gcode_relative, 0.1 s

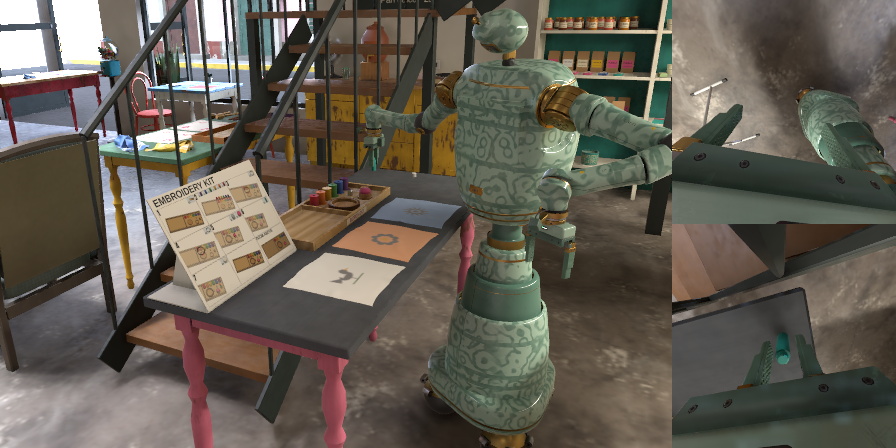R 40 -782 876, 0 -1 -100, -84 -55 0, 33. L 259 402 891, 0 0 -100, 0 -100 0, 110. Base. Camera 1385 1355 1520, -45 -83 -35, -88 48 -2

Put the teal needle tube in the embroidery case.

T1 G91 G1 X0.2 Y0.0 Z-0.6 A0.0 B0.0 C0.0 S29.8
